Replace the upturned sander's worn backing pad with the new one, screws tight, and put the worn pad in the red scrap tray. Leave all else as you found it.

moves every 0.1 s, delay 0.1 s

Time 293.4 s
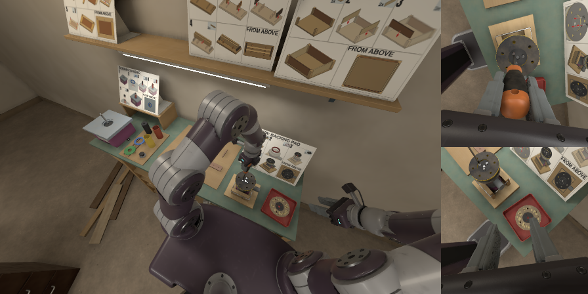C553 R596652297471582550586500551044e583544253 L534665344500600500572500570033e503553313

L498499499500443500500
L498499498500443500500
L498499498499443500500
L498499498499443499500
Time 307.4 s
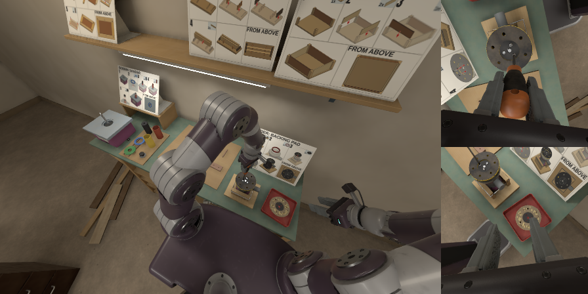C553 R596652297471582550586500551044e584544253 L534667343500600500412500452033e504554313

L498500500500555500500
L498500500501556500500
L499500500501556500500
L499500500501556501500
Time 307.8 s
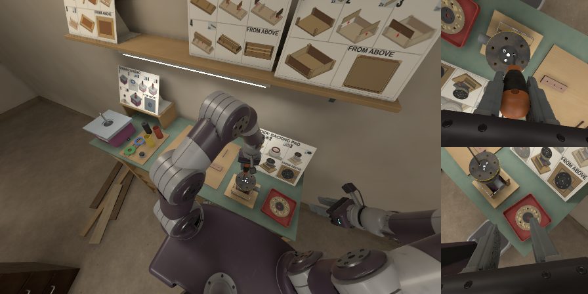C553 R596652297471582550586500551044e584544253 L533667343500600500405500530033e504554313

L500500500501556501500
L500500500500556500500
L499500501500556500500
L499500500500556500500
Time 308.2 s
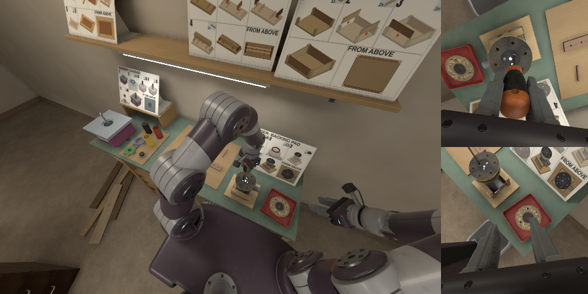C553 R596652297471582550586500551044e584544253 L534667344500600500457500590033e504554313

L500500499501556500500
L500500499501555500500
L500500499500556500500
L500500499500556500500
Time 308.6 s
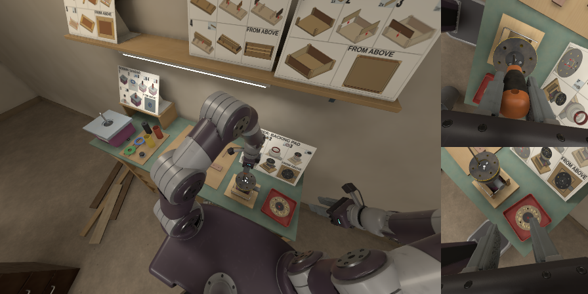C553 R596652297471582550586500551044e584544254 L534668344500600500535500594033e504554313

L500500499500556500500
L500500499500552500500
L499500499500533500500
L499500499500513499500
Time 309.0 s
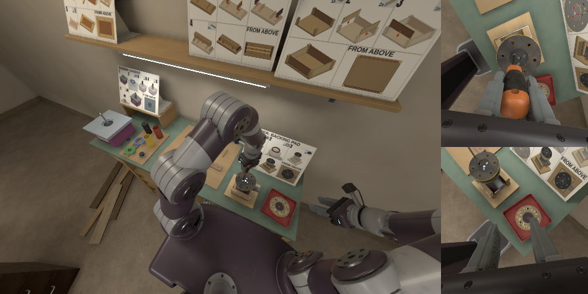C553 R596652297471582550586500551044e584544253 L534668344499600500590501543033e504555313

hold
L499500499
L499500499500498500500
L499496499500492500500
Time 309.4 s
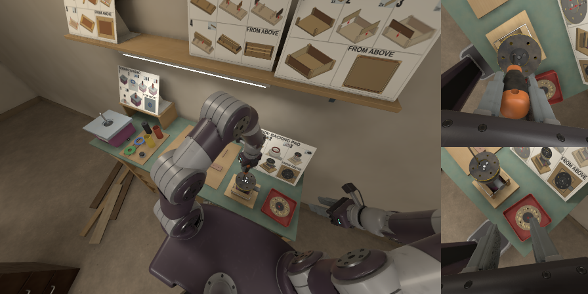C553 R596652297471582550586500551044e584544253 L534668344500600500592500539033e504555313

L499493500500482499500
L498494500499466499500
L497497500499451500500
L498499499500444500500
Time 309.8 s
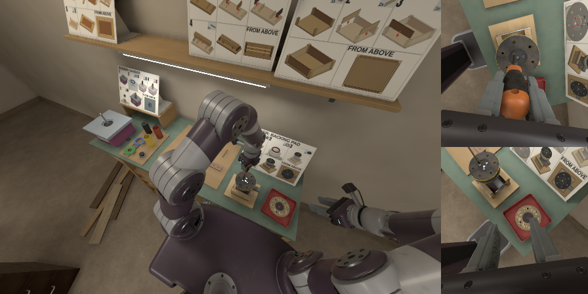C553 R596652297471582550586500551044e583544253 L534666344500600500572500569033e503554313

L498499499500443500500
L498499498500443499500
L498499498500443499500
L498499498499443500500
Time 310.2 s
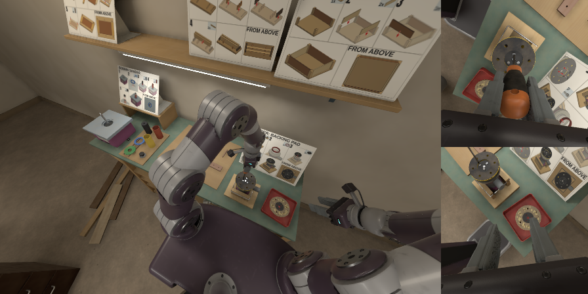C553 R596652297471582550586500551044e583544253 L533666344500600500498500600033e503553313

L499499499499442500500
L499499499500443499500
L499499498500443499500
L499499498500442499500
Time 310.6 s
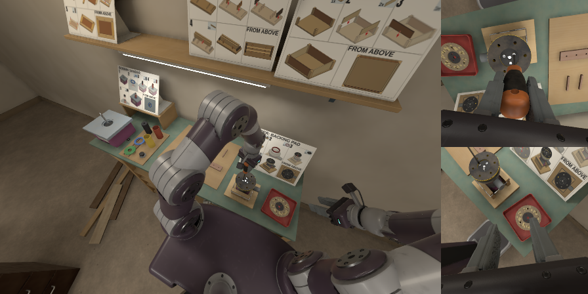C553 R596652297471582550586500551044e583544253 L533666343500600500425500566033e503553312

L499499499500443500500
L499499499500443500500
L500499499500443499500
L500499499500443499500
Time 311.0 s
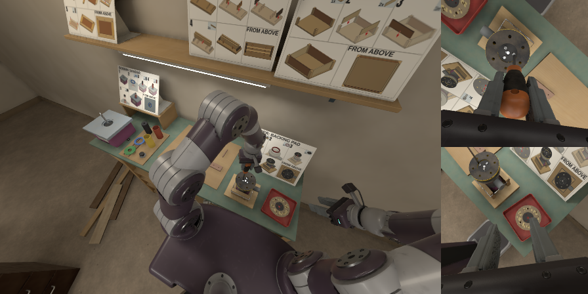C553 R596652297471582550586500551044e584544253 L534666343499600500401499488033e503553312

L499499499500443499500
L499499499500443499500
L499499499500442499500
L500499499500442499500
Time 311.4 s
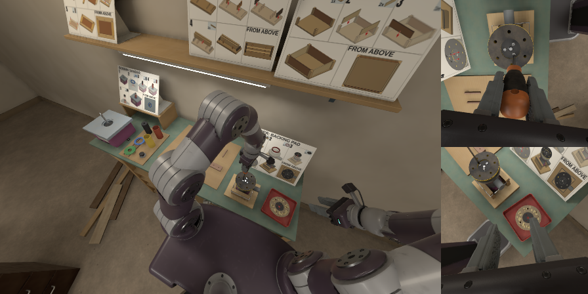C553 R596652297471582550586500551044e584544253 L534666343500600500442500419033e503553312

L500499499500442500500
L500499500500443500500
L499499500500445499500
L499502500500458499500
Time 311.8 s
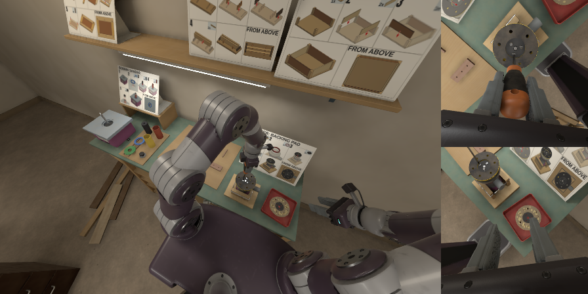C553 R596652297471582550586500551044e583544253 L534666343500600500521500402033e503554312

L499505499500476500500
L499505499500509500500
L498502499500539500500
L498500498500553500500
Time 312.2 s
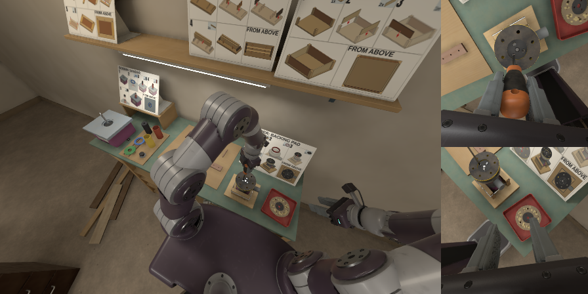C553 R596652297471582550586500551044e584544253 L534668343500600500534500406033e504555313

L498500498500556500500
L498500499500556500500
L498500499500556500500
L498500499500556501500
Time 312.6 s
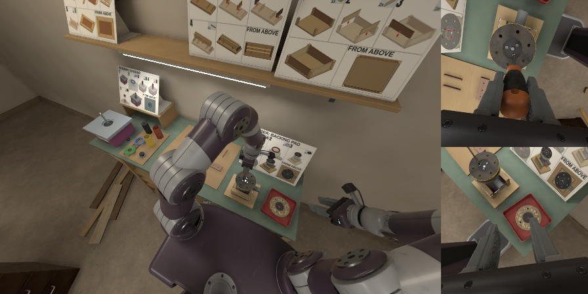C553 R596652297471582550586500551044e584544253 L534668343500600500456500410033e504554313

L498500500500556501500
L498500500500556500500
L498500500501556500500
L498500500501556500500
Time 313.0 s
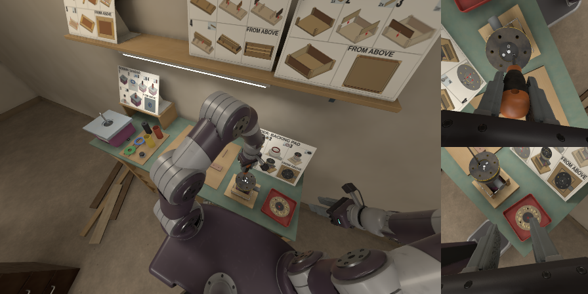C553 R596652297471582550586500551044e584544253 L534668343500600500404500471033e504554313

L499500500501556501500
L499500501501556501500
L499500501500555500500
L499500501500556500500
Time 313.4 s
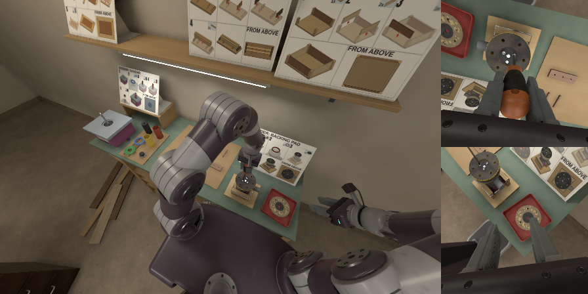C553 R596652297471582550586500551044e584544254 L533668343500600500413500550033e504554313

L499500500501555500500
L500500499501556500500
L500500500501556500500
L500500500500556500500
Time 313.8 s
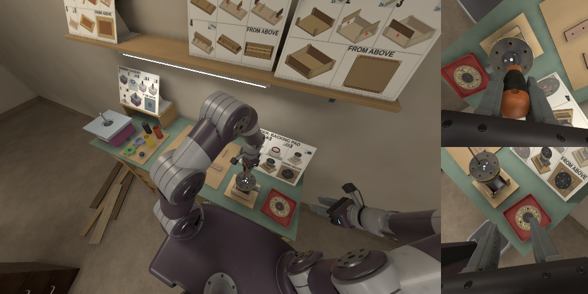C553 R596652297471582550586500551044e584544253 L534668344499600500476500597033e504554313

L500500500500556500500
L500500499500556500500
L500500499500556500500
L500500498500556500500
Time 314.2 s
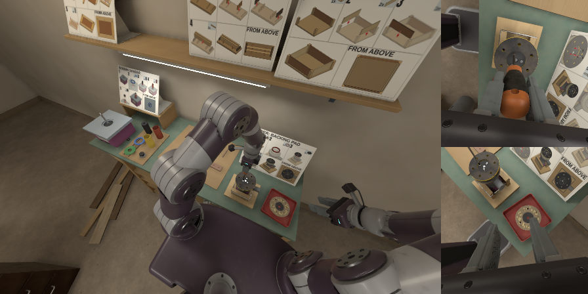C553 R596652297471582550586500551044e584544253 L534668344499600500553500585033e504555313

L500500498500553499500
L499500498500533499500
L499500499500513499500
hold
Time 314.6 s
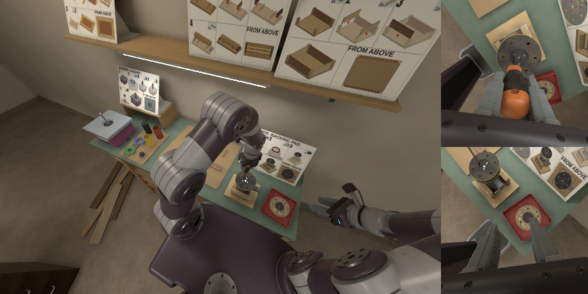C553 R596652297471582550586500551044e584544253 L534668344500600501592500539033e504555313

hold
L499496500499491500500
L499493500499481499500
L498494500500465499500
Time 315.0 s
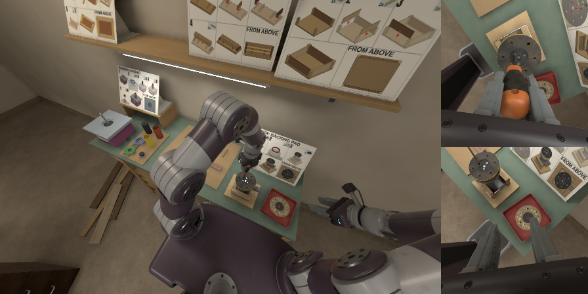C553 R596652297471582550586500551044e583544253 L534667344499600500589501546033e504554313

L497497499500451500500
L497499498500444500500
L498499499500443500500
L499499499500443499500
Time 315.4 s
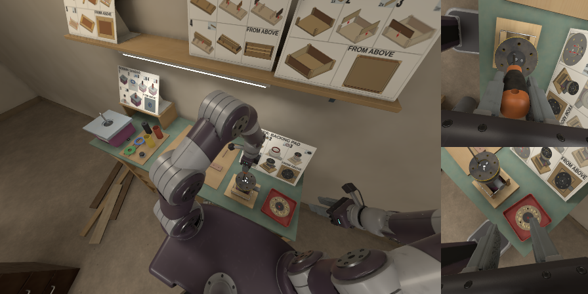C553 R596652297471582550586500551044e584544253 L534666344500600500538500592033e503554313

L499499499499443499500
L498499498499443499500
L498499498500443500500
L499499498500442500500
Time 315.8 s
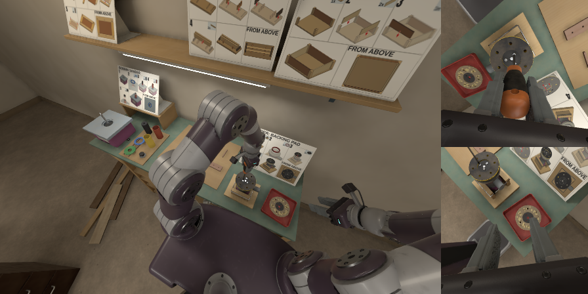C553 R596652297471582550586500551044e583544253 L533666344500600500457500590033e503554313

L499499499500443499500
L499499499500443499500
L499499498499443499500
L500499498499443499500
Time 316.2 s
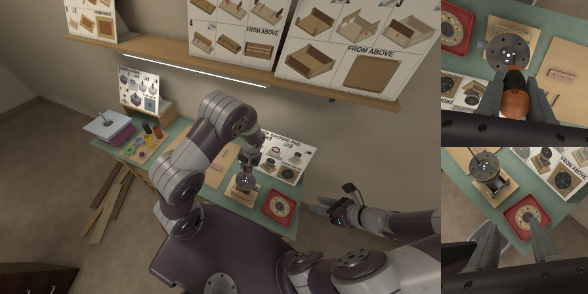C553 R596652297471582550586500551044e583544253 L533666343500600500404500529033e503553312

L500499499500443499500
L499499499500442500500
L499499499500443500500
L500499499500443499500
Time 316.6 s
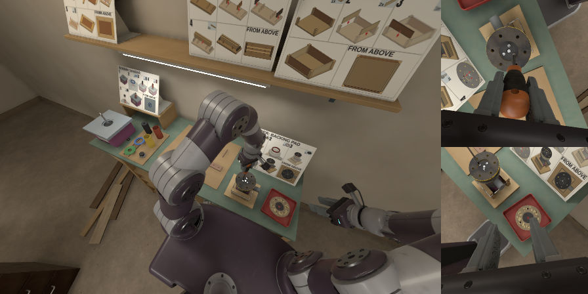C553 R596652297471582550586500551044e584544253 L534666343500600500414500449033e503553312

L500499499500443499500
L500499500500443499500
L499499500500442500500
L499499500500442500500
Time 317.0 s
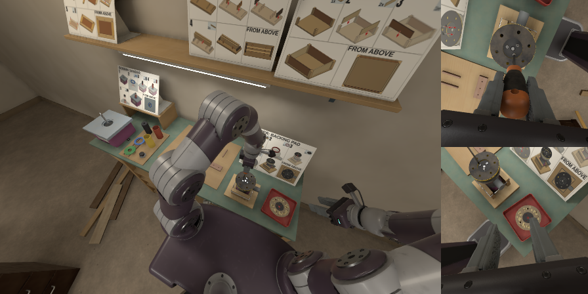C553 R596652297471582550586500551044e584544253 L534666343500600500480500402033e503554312

L499499500500445500500
L499502500500458500500
L499505499500477500500
L499505499500509500500
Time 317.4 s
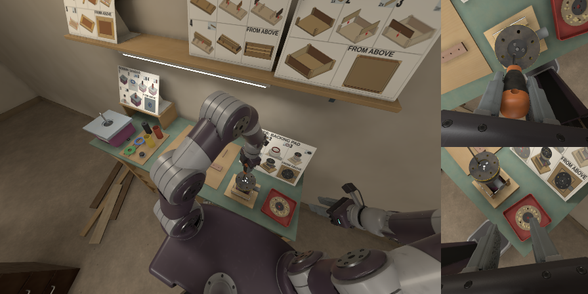C553 R596652297471582550586500551044e584544253 L534667344499600500547500411033e504554313

L499502498500538500500
L498500498500553500500
L498500498500557500500
L498500499500557500500
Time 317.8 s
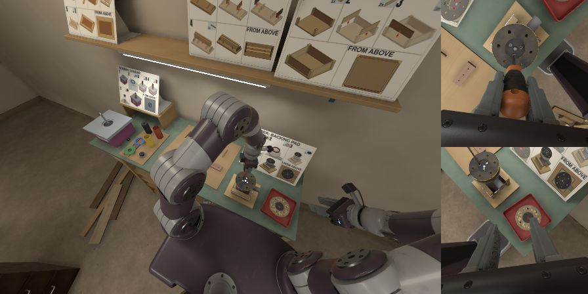C553 R596652297471582550586500551044e584544254 L534668343500600500495500400033e504555313

L498500499500556500500
L498500499500556500500
L498500499500556500500
L498500500500556500500
